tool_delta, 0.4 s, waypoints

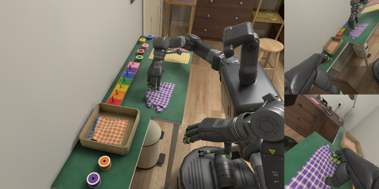R 84 711 878, 0 100 0, -26 0 -96, 56, tips 15 11 124, 21 82 125, 4 82 125, -13 82 122, -27 85 109. L 193 515 351, 0 100 0, 81 0 -59, 96, tips 15 12 123, 21 -106 124, 4 -106 125, -13 -107 122, -28 -104 102. Base. Camera 1598, 0 67 75, 100 1 0

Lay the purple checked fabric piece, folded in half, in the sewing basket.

R507530533500500506501t499500500i500501500m500501500r500500500l500500500 L500500500
